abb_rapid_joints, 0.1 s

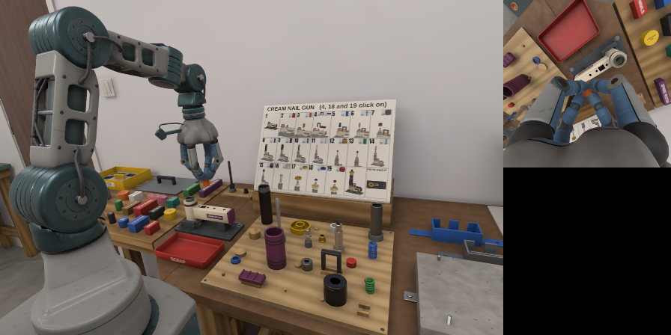R joints -57 66 13 101 1 67 -15, 516 78 182, -1 -1 -100, 100 9 -1, 7, tips 0 -12 157, 15 0 157, 0 15 157, -15 0 157. Torso joints 569. Base. Camera -156 -351 446, 88 37 -31, 35 -93 -11
MoveAbsJ [-56.5,65.5,12.9,100.8,1.0,66.6,-14.8], vmax, fine, tool0;
g_MoveTo 7.4;
Set_thumb [0.0,-11.6,156.8];
Set_index [15.5,0.0,156.7];
Set_middle [0.0,14.8,156.8];
Set_ring [-14.9,0.0,156.7];
Set_torso [568.6];
Set_base [0.0,0.0,0.0];

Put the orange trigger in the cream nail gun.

MoveAbsJ [-57.3,62.3,15.8,98.8,0.1,65.4,-10.1], vmax, fine, tool0;
g_MoveTo 0.0;
Set_thumb [0.0,-5.1,153.4];
Set_index [5.1,0.0,151.1];
Set_middle [0.0,3.7,150.7];
Set_ring [-4.4,0.0,151.2];
